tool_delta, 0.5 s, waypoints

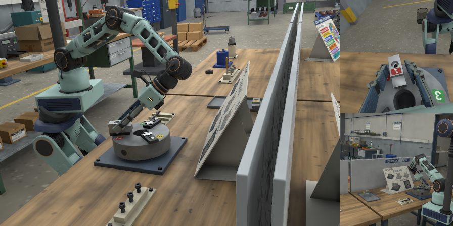R -202 423 1049, -76 65 2, 2 -1 100, 50. Base. Camera 540, -3 35 94, 100 7 0

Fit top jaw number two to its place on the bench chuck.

R488530440503487474537 B500500500
